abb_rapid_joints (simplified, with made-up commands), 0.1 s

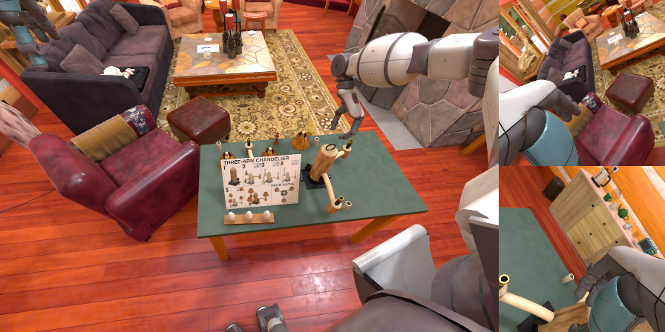R joints 103 64 -122 66 -66 101 -11, 535 -640 917, -2 27 -96, -100 -6 1, 37, tips 21 29 153, 34 87 154, 9 87 154. L joints 83 34 -36 111 50 -114 46, 686 166 1337, 0 0 -100, -100 0 0, 119, tips 22 14 152, 30 -130 154, 6 -130 154. Torso joints 542. Base. Camera 128 -31 1511, 54 -25 -81, -42 -91 0
T_ROB_R: MoveAbsJ [103.2,63.8,-121.7,66.1,-66.3,100.7,-11.2], v10, fine, tool0;
T_ROB_R: g_MoveTo 37.4;
T_ROB_R: Set_thumb [21.1,29.1,153.0];
T_ROB_R: Set_index [33.7,87.1,154.0];
T_ROB_R: Set_middle [8.8,86.6,154.2];
T_ROB_L: MoveAbsJ [83.5,34.4,-36.1,110.9,50.4,-113.6,45.8], v10, fine, tool0;
T_ROB_L: g_MoveTo 119.0;
T_ROB_L: Set_thumb [21.5,13.6,151.9];
T_ROB_L: Set_index [29.9,-129.6,153.6];
T_ROB_L: Set_middle [5.8,-130.1,154.5];
Set_torso [542.2];
Set_base [0.0,0.0,0.0];

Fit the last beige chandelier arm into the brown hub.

T_ROB_R: MoveAbsJ [102.6,58.8,-120.4,60.2,-60.6,100.9,0.7], v400, fine, tool0;
T_ROB_R: g_MoveTo 37.9;
T_ROB_R: Set_thumb [21.3,28.6,152.9];
T_ROB_R: Set_index [33.7,87.6,153.9];
T_ROB_R: Set_middle [8.8,87.1,154.2];
T_ROB_L: MoveAbsJ [83.3,34.5,-36.2,110.9,50.4,-113.5,45.7], v10, fine, tool0;
